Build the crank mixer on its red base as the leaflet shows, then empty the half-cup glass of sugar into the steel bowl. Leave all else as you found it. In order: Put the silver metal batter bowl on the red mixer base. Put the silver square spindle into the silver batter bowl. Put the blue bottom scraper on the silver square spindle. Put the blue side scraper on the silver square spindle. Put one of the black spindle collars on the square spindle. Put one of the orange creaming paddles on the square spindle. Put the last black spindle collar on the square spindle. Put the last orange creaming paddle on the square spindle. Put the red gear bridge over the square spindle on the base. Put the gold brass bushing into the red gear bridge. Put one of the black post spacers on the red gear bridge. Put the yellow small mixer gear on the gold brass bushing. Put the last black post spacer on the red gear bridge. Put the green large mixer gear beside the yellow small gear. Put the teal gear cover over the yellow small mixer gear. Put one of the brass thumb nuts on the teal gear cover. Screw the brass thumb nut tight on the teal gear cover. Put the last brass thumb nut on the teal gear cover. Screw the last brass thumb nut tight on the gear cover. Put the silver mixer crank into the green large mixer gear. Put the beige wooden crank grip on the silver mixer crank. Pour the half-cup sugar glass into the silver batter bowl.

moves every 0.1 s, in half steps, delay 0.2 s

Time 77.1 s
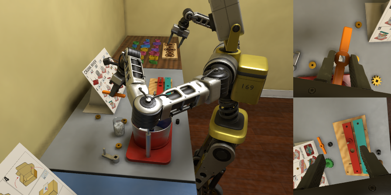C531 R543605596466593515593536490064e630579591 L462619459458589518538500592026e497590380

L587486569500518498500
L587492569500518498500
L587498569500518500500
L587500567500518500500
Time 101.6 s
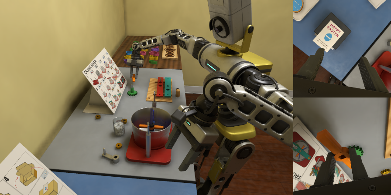C531 R476654580489589456597500476026e552588588 L516605347463593493461492592064e599585333

R513408444498504498500
R513410440
R515414434498502500500
R517420426498502500500
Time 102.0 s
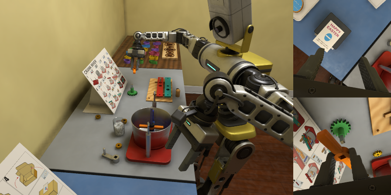C531 R479634568488589457596500473026e558589589 L516605347463593493461492592064e599585333

R517428418500504498500
R519438412
R521448406498502500500
R523456402498502500500
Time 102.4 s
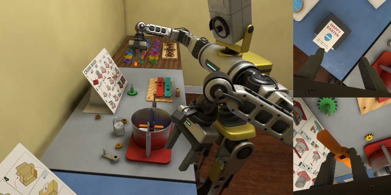C531 R482617551487589457596500471026e557588589 L516605347463593493461492592064e599585333

R523466398498502500500
R523478396498504500500
R523488394
R525494392498502500500
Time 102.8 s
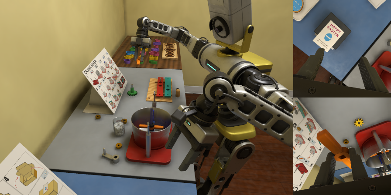C531 R488608530486589457595500469026e552585588 L516605347463593493461492592064e599585333

R525500392498502500500e452472481 Le500502500
R525504394500504500500e448466477
R523506394500504500500e440462469 Le500498500
R523510392e434462463
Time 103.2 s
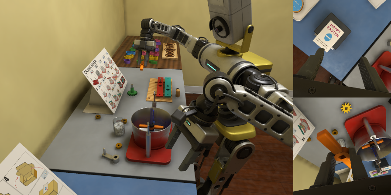C531 R493607507485589457594500467026e541579584 L516605347463593493461492592064e599585333

R523514394498502500500e431460451
R525518394498504500500e427464441
R523524396498504500500e427462429
R523532398498504500500
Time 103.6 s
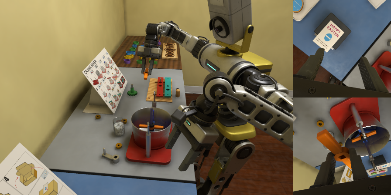C531 R498610486484589458594500465026e530573577 L516605347463593493461492592064e599585333

R521536400
R521540400500502500500
R519540410500504500500
R515534428e461490420
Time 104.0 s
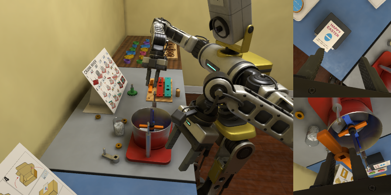C531 R504617462483589458593500463026e511565554 L516605347463593493461492592064e599585333

R509522454498502500500
hold
R498502496
R498500500
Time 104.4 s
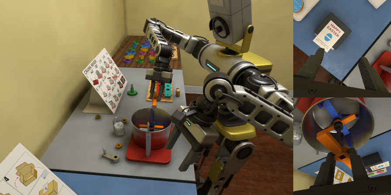C531 R507623449483589458592500461026e505564542 L516605347463593493461492592064e599585333

hold
R494500494
R486502482500496500500
R480508474
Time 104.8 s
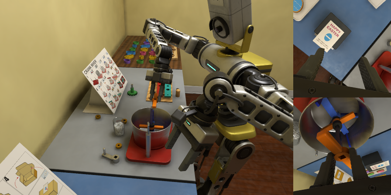C531 R507623448483589458592499461026e505564541 L516605347463593493461492592064e599585333

R480512474502496502500
R486514482
R494514492
R500514500
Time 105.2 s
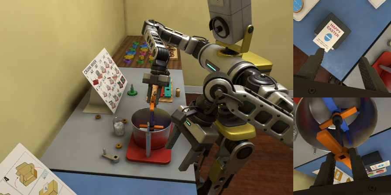C531 R503625443483589458593500463026e503565536 L516605347463593493461492592064e599585333

R500512500
R500510500
hold
hold
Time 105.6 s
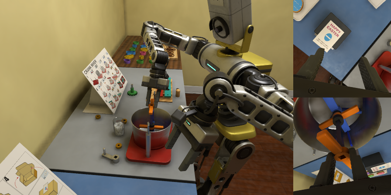C531 R503628442483589458593500463026e502567536 L516605347463593493461492592064e599585333

hold
R500524500
R500550500
R500564500e490528492
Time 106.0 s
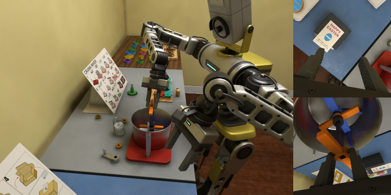C531 R503629442483589458593501463026e502568536 L516605347463593493461492592064e599585333

R500564500e490530494
R500560502e492534494
R500556502e494530492
R500542500
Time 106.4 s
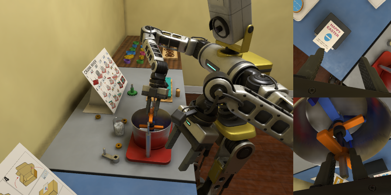C531 R503643443483589458593500464026e500575534 L516605347463593493461492592064e599585333

R500526500
R500512500
hold
hold
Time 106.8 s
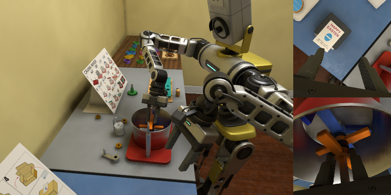C531 R503650443483589458593500463026e499578533 L516605347463593493461492592064e599585333

hold
R500498500500500500538
hold
hold
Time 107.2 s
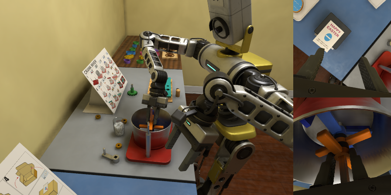C531 R503651443483589458593500463047e499578533 L516605347463593493461492592064e599585333

hold
R500486500
R500460500
R500438500
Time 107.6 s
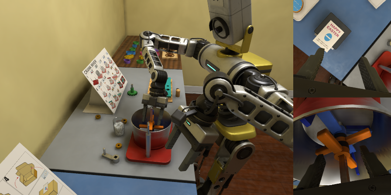C531 R503650443483589458593500463064e499578533 L516605347463593493461492592064e599585333

R500428500
R500426500
R500424500e512458510
R500426502e514456508
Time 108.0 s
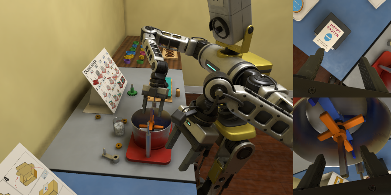C531 R503635443483589458593500463064e501570535 L516605347463593493461492592064e599585333

R500432506502502498500e514462508
R504454526504502496500e516478522
R507482552506502496500e519494546
R511502580506504496500e527506568
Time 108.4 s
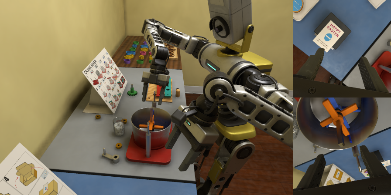C531 R504621445484590460593500462064e504562539 L516605347463593493461492592064e599585333

R513508600508504494500e539512588
R515508608508504494500
R517508612510504494500
R517508612510504494500
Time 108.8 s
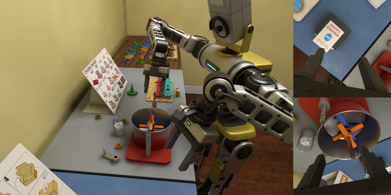C531 R506622462486592464592499460064e509564551 L516605347463593493461492592064e599585333

R517510612510504494500
R517510612510506494500
R517510610510506494500
R517512610510504494500
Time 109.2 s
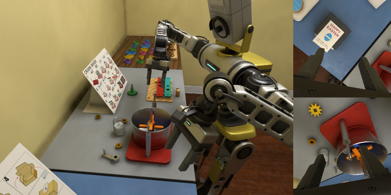C531 R510623490489595471590498456064e529574576 L516605347463593493461492592064e599585333

R515516612510504496500
R515518612510504496500
R515520612510504494500
R515524610510506494500e602556515
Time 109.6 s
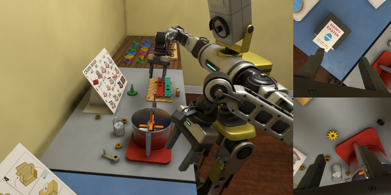C531 R513626513491597477588498454064e552586588 L516605347463593493461492592064e599585333

R515526610512506494500e594556507
R515530610512504496500
R515534610512504496500
R515538608510506494500e576528489
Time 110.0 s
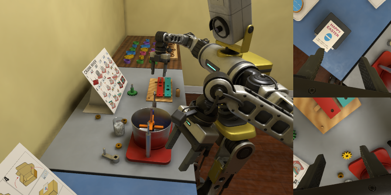C531 R516632537494599484587498450064e573598590 L516605347463593493461492592064e599585333

R515542606510506494500e568510489
R515544606512506496500e558494489
R515544606512504496500e546494489
R513546606510504496500e536496490
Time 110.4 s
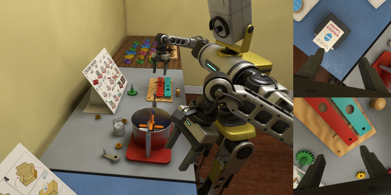C531 R520641560497600491585498447064e588600587 L516605347463593493461492592064e599585333

R515548604510506496500e528494492
R513542592510506496500e520498494
R511532574510504498500e508498496
R505522550e504500498
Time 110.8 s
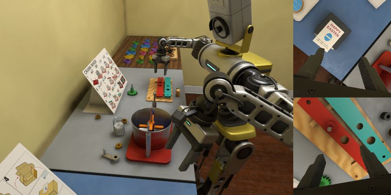C531 R523650581500600497583499444064e595600586 L516605347463593493461492592064e599585333

R504510522
R500502506502500500500
hold
hold
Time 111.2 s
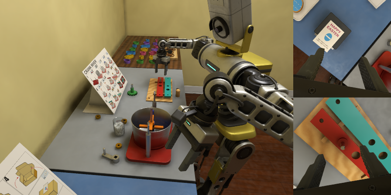C531 R523653587500600500582500443064e596600585 L516605347463593493461492592064e599585333

R500524498500500500463
R502548496
R502556498500502500500e496504500
R500550500e494508500
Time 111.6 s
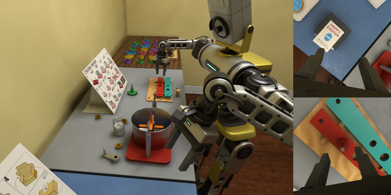C531 R523657587500600500582500443031e596600585 L516605347463593493461492592064e599585333

R500540500e494506500
R500530500e496504500
R500516500500500500500e498504500
hold
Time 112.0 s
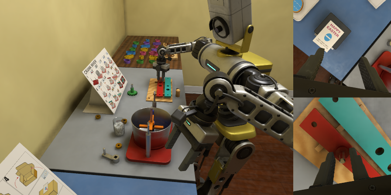C531 R524667587500600500582500442027e595601585 L516605347463593493461492592064e599585333

R500500500
hold
R500500500500500500473
hold
hold
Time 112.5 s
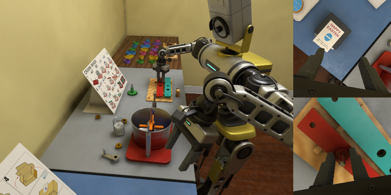C531 R523668587500600500582500442027e595601585 L516605347463593493461492592064e599585333

hold
R500496500
R500474500
R496446496
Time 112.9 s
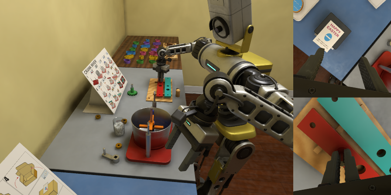C531 R524668587501600500582500442010e595601585 L516605347463593493461492592064e599585333

R490442480e494496502
R480450462e482500506
R465458440e462498512
R455462421498502500500e446490517
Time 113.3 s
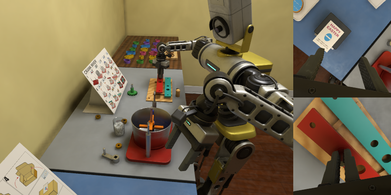C531 R521657583500600501582500442010e593600586 L516605347463593493461492592064e599585333

R451466411e430488517
R453468407
R451468409
R451470409
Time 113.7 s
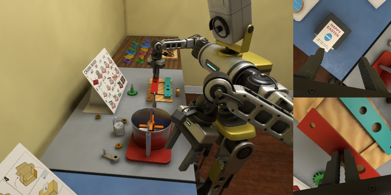C531 R511650565500600501581500442010e579597589 L516605347463593493461492592064e599584333

R453468407498502500500
R457468406
R461468404
R465468404
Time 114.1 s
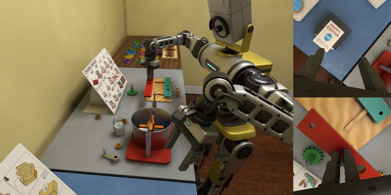C531 R501643545501600501581500441010e558589589 L516605347463593493461492592064e599585333

R471468402
R475468402
R479468400498502500500e413452447
R483468400e419452441
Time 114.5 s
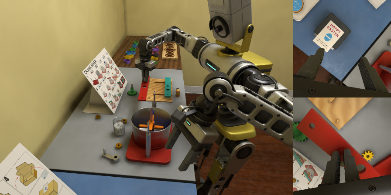C531 R495637523501600501581500441010e536581582 L516605347463593493461492592064e599585333

R487466398
R493468398
R497468398
R499468398498502502500
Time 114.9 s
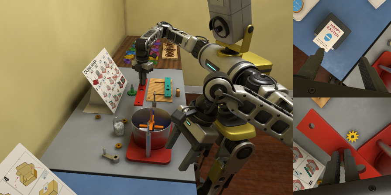C531 R492630501501600501580500440010e519571567 L516605347463593493461492592064e599585333

R501468396e451464415
R501468396e457464410
R501468398e463472408
R503470402498500500500e471476412
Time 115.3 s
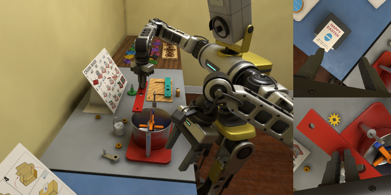C531 R493624479500600501579501439010e508564549 L516605347463593493461492592064e599585333

R503476420e481482426
R501480440e489488444
R500488468498500500500e496494470
hold
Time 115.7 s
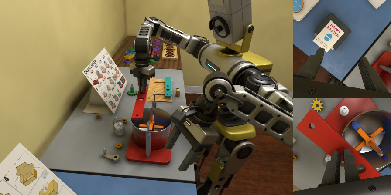C531 R493619462501600501579500439010e504560535 L516605347463593493461492592064e599585333

R500498500
hold
R502498500
R518500496498502500500
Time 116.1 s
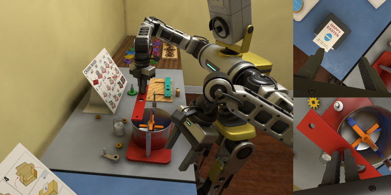C531 R493618460501600501579500439010e503560531 L516605347463593493461492592064e599585333

R536500492496504502500
R544498491
R544498491496502502500
R538504492498502500500
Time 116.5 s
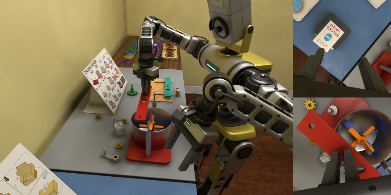C531 R499618458500600500578500437010e504559531 L516605347463593493461492592064e599585333

R530508494
R518510496
R506510498
R500510500
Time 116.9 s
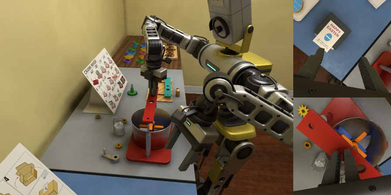C531 R506620457499600499577500437010e504558530 L516605347463593493461492592064e599585333

R500508500
R500504500
hold
hold
